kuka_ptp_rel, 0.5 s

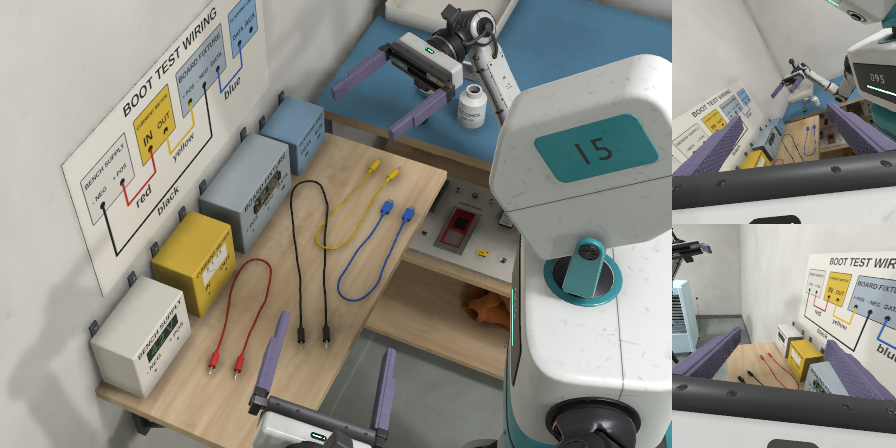R joints 4 45 55 111 -64 91 -33, 393 -384 306, 65 75 -13, 75 -66 -3, 128. L joints 48 41 1 107 -49 84 -48, 379 145 402, -5 -100 -7, -95 7 -32, 128. Torso joints 335. Camera 279 835 1427, 9 -65 -75, -99 -12 -1

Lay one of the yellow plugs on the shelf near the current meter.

R: PTP_REL {A1 -6.66, A2 -3.72, A3 3.96, A4 3.81, A5 -12.07, A6 -6.56, A7 9.85}
